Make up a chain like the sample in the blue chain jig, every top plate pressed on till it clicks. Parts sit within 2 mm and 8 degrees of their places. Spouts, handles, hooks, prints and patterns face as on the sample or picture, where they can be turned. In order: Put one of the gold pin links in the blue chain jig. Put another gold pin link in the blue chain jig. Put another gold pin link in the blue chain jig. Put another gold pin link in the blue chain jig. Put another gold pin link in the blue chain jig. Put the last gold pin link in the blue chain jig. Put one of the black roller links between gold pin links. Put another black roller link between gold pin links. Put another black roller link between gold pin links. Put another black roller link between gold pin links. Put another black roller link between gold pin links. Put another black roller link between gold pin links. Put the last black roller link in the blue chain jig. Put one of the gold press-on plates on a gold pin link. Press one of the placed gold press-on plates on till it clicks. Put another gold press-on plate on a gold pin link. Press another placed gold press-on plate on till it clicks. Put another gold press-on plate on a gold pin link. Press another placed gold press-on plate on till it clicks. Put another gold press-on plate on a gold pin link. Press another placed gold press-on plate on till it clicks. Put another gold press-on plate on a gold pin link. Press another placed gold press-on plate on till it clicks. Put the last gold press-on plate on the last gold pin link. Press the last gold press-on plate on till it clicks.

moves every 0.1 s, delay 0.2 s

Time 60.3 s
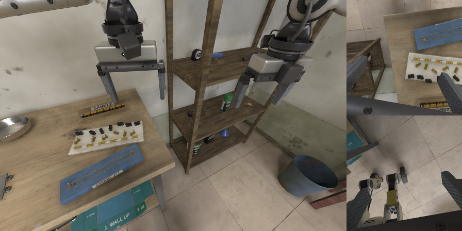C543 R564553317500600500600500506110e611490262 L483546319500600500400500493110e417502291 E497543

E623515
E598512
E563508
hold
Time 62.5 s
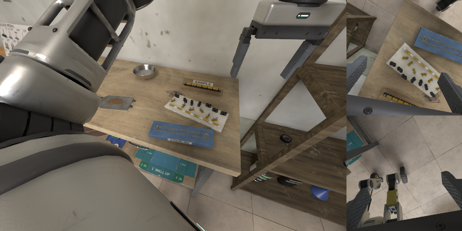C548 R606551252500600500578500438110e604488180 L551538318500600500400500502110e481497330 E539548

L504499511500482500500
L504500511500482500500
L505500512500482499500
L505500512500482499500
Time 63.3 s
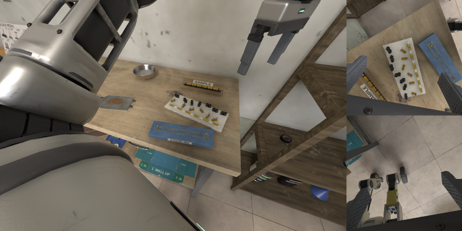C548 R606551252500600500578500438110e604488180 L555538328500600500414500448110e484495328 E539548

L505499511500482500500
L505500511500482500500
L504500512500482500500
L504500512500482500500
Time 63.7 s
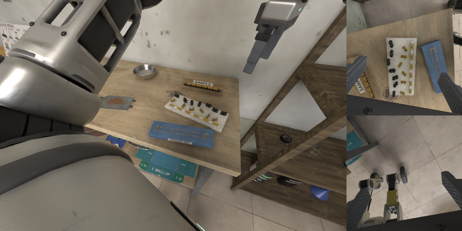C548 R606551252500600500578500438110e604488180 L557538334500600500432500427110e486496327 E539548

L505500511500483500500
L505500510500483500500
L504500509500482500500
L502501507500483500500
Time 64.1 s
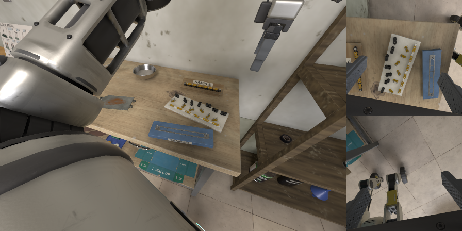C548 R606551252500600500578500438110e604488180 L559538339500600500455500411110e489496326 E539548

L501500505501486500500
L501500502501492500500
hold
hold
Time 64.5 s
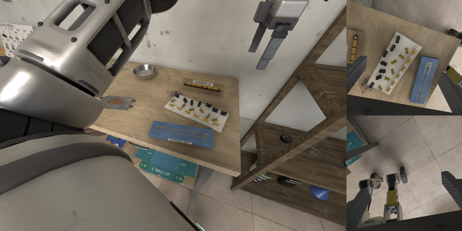C548 R606551252500600500578500438110e604488180 L560538342500600500478500402110e491497325 E539548

hold
L495505502500497500460e494498502
L489511505500493500460e486499507
L479520510500491500460e476503514
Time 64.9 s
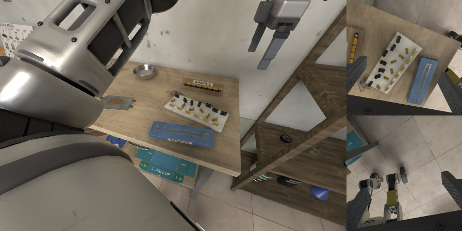C548 R606551252500600500578500438110e604488180 L560539342500600500481500402109e491497325 E539548

L471528515500491500460e468507518
L465532517499490500465e463510518
L463533518499490500500e462511516
L462534519500490500500
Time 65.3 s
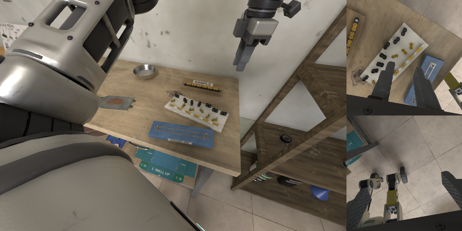C548 R606551252500600500578500438110e604488180 L550549347500600501495501400020e482498330 E539548

L462534519500490500500
L461534518500491500500
L461534518500491500500
L462534519500490500500
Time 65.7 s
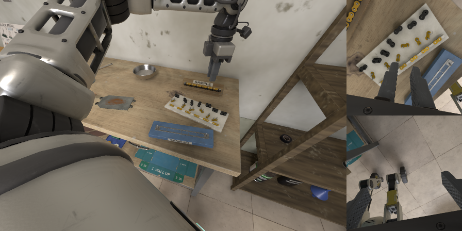C548 R606551252500600500578500438110e604488180 L535562354500600500508500400020e465503336 E539548

L462534519500490500500
L462534519500490501500
L462534518500490501500e476514500
L464533517500490500500e478512499
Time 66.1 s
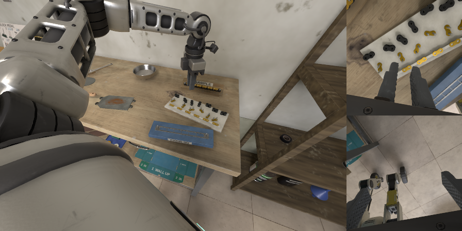C548 R606551252500600500578500438110e604488180 L516579364500600500525500403020e450511339 E539548

L468530516500491500500
L477522512500491500500
L486514507500492500500
L494506503
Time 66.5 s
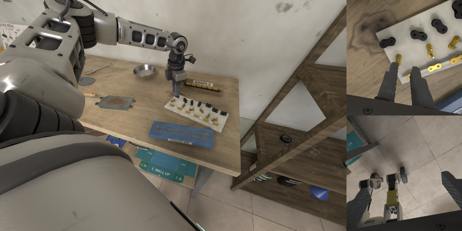C548 R606551252500600500578500438110e604488180 L501593371500600500539500408020e441517338 E539548

L498501501501499500500
hold
hold
L502508499
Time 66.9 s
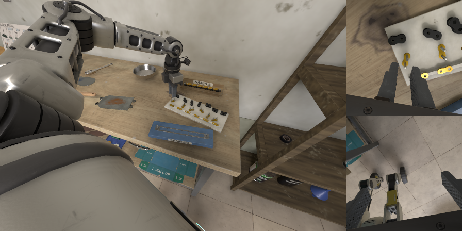C548 R606551252500600500578500438110e604488180 L498595372500600500544500410020e438519338 E539548

L503515498
L502516499
L500514500
L500511500
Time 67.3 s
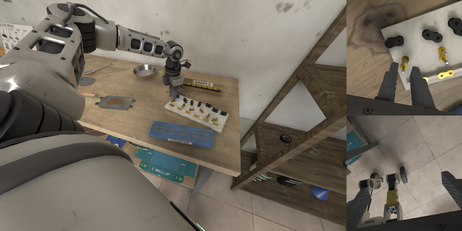C548 R606551252500600500578500438110e604488180 L499600371500600500544500410020e439520339 E539548

L500507500
L500503500
L500501500
hold
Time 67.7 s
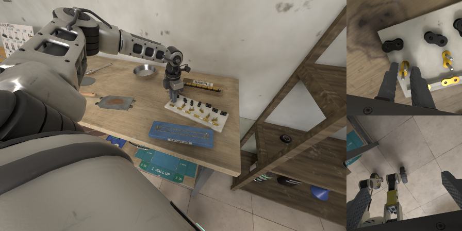C548 R606551252500600500578500438110e604488180 L499604372500600500544500410020e440522339 E539548

L500500500500500500480
hold
hold
hold
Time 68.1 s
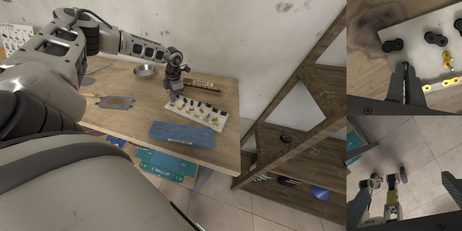C548 R606551252500600500578500438110e604488180 L499604372500600500544500410004e440522339 E539548

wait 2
L500491500
L500483499500501500500
L499479494500505500500
L497480486500510500500
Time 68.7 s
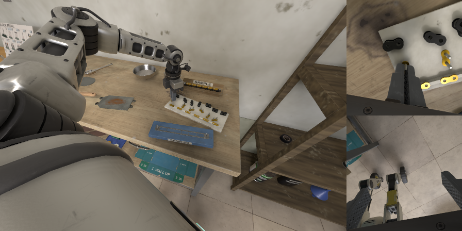C548 R606551252500600500578500438110e604488180 L499601372500600500544500410003e440521339 E539548

L495484474499513500500
L492489462499515500500
L490493455500515500500
L490497451500515500500
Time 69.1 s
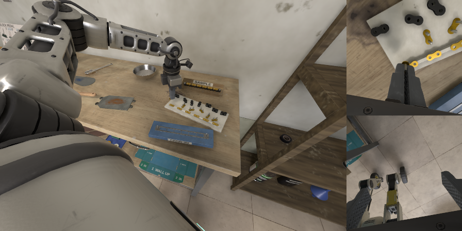C548 R606551252500600500578500438110e604488180 L497594363500600500529500404003e434518337 E539548

L490500450499515501500
L490502450499515501500
L490504453499515500500
L491506458499515500500
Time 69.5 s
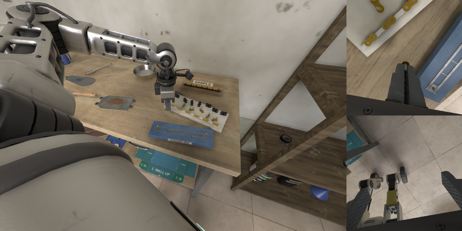C548 R606551252500600500578500438110e604488180 L493592341500600501506501400003e424519333 E539548

L493507469500514500500
L496507481500512500500
L499510492499507500500
L500512498
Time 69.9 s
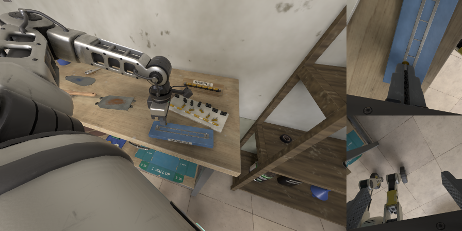C548 R606551252500600500578500438110e604488180 L489595325500600501484501401003e420522331 E539548

L500510500
L500506500e499507500
hold
hold
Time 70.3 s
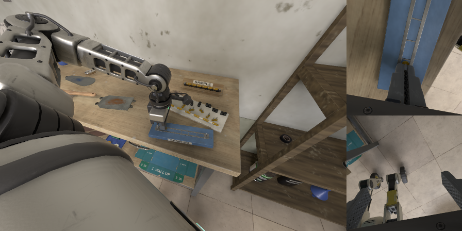C548 R606551252500600500578500438110e604488180 L489599324500600500480500402003e421523331 E539548

hold
hold
L500501500
L500502501
L500502501
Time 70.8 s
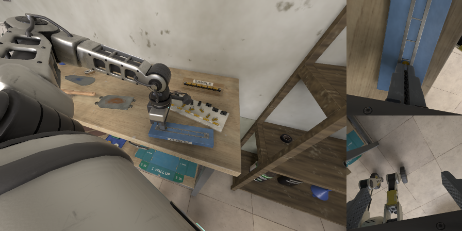C548 R606550252500600500578500438110e604488180 L489599324500600500480500402003e420524331 E539548

L500502500
L500502500
L500502500
hold
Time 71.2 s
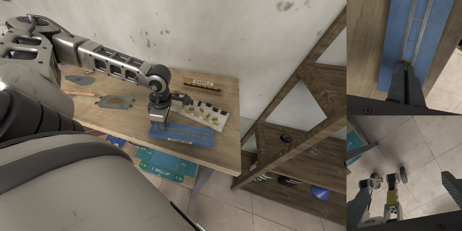C548 R606550252500600500578500438110e604488180 L489600324500600500480500402003e420524331 E539548

L500501500
hold
hold
L500501500500500500513
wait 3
L500496500500497500500
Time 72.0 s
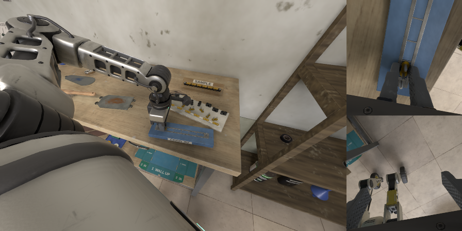C548 R606550252500600500578500438110e604488180 L489600324500600500480500402016e420524331 E539548

L500488500500493500500
L501485502500489500504
L503488505500487500500
L507493511500485500500
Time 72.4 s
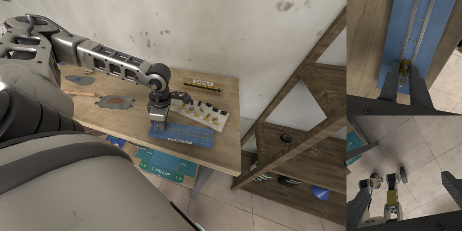C548 R606550252500600500578500438110e604488180 L489598324500600500485500401016e420524331 E539548

L511496517500484500500
L514497522500483500500
L516499525500482500500
L516500527500482500500
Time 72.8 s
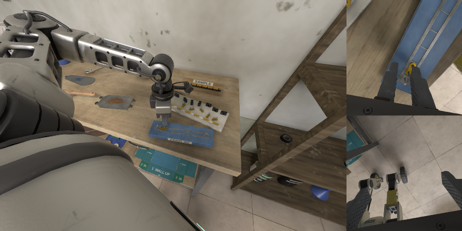C548 R606550252500600500578500438110e604488180 L492594329500600500508500400020e422522332 E539548

L517500528501483500500e519494508
L517500527500483500500
L516500527500483500500
L516501527501483500500
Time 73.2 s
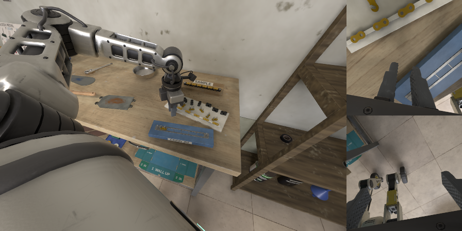C548 R606551252500600500578500438110e604488180 L499594341500600500534500406020e430521336 E539548

L517503527501482500500
L516506526500482500500
L515509524500483500500
L512509519501484500500
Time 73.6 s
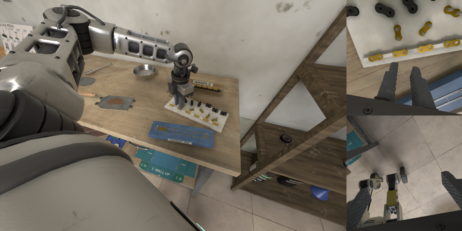C548 R606551252500600500578500438110e604488180 L507595353499600500558500419020e439521339 E539548

L508507513501485499500
L504504507500489499500
L501501503500495500500
hold
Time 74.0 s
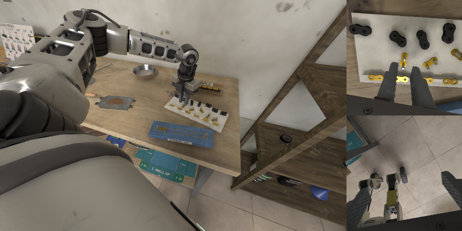C548 R606551252500600500578500438110e604488180 L512598361500600500577500436020e446523340 E539548

L500500500
hold
hold
L500506500e502498500
L500512500500499500500
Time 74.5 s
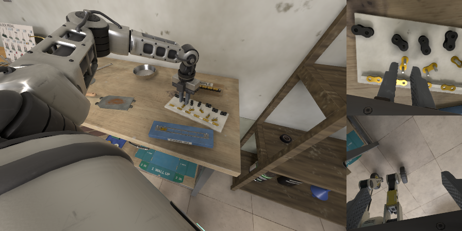C548 R606551252500600500578500438110e604488180 L512599362500600500579500439020e447523340 E539548

L500512501
L499508500
L499504500
hold
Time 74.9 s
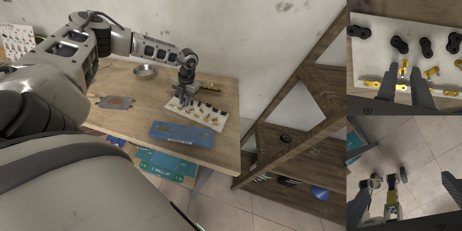C548 R606551252500600500578500438110e604488180 L512602362500600500580500440020e448524341 E539548

hold
L500500500500500500480
hold
hold
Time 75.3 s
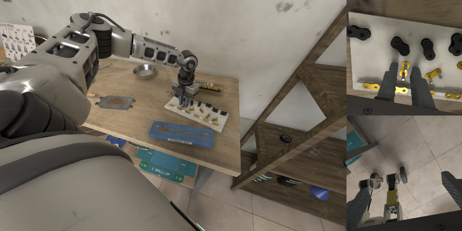C548 R606551252500600500578500438110e604488180 L512604362500600500580500440020e448524341 E539548

hold
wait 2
L500491500500505500500
L500482499500510500500
L499479496500513500500
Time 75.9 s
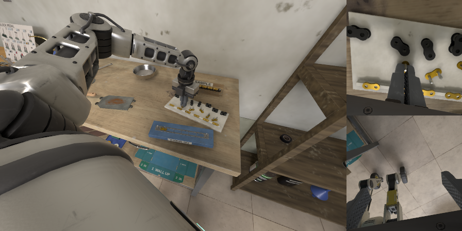C548 R606551252500600500578500438110e604488180 L512604362500600500580500440003e448524341 E539548

L497481491500515500500
L493484483500516500500
L489489475500518500500
L488494469500519500500
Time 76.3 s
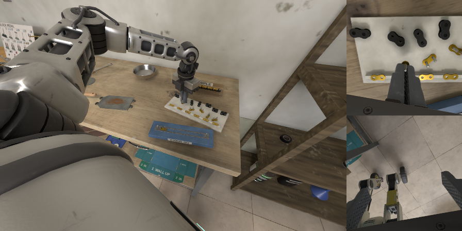C548 R606551252500600500578500438110e604488180 L511595360500600500567500426003e445521340 E539548

L487497467499518500500
L487499467499518500500
L486500466500519500500
L486501466500519500500e488499495
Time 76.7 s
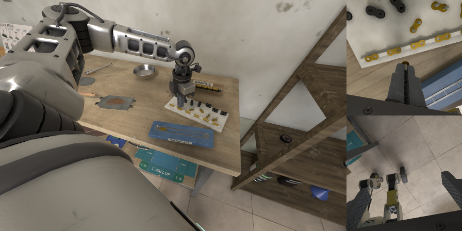C548 R606551252500600500578500438110e604488180 L507592349500600501547501412003e437520338 E539548

L487502467499518501500
L488504469499518501500
L488506472500518500500
L491507480500517500500
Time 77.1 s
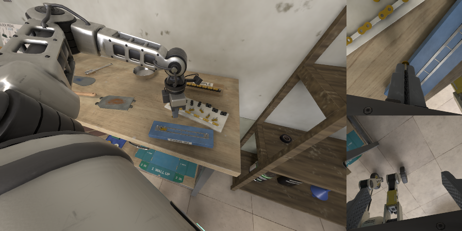C548 R606551252500600500578500438110e604488180 L500592332500600500517500401003e430520336 E539548

L495507487499515500500
L498510494499513500500
L500512499500511500500
L500510500500507500500
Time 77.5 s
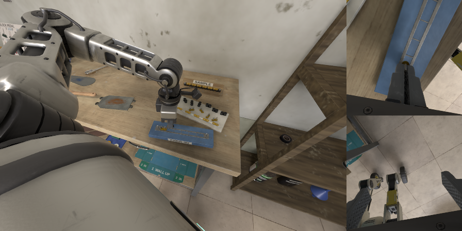C548 R606551252500600500578500438110e604488180 L497595323500600500491500400003e428522335 E539548

L500505500
L500502500
hold
hold
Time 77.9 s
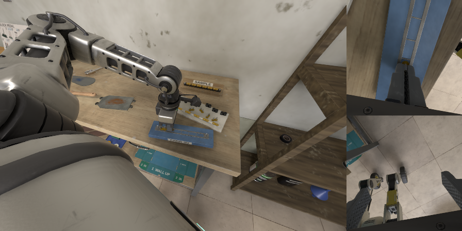C548 R606551252500600500578500438110e604488180 L496599323500600500480500402003e428524335 E539548

hold
L500501501
L500502501
L500502500
L500502500
